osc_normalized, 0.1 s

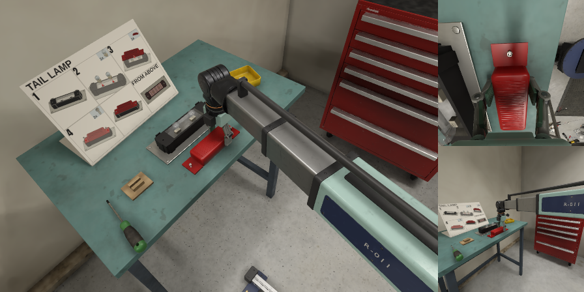R 739 -184 24, 0 0 -100, -100 -1 0, 57. Base. Camera 298 238 733, 46 -43 -78, -74 -67 -7

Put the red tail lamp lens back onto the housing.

[0.013, 0.001, 0.075, 0.000, 0.000, 0.000, 0.04, 0.000, 0.000, 0.000]
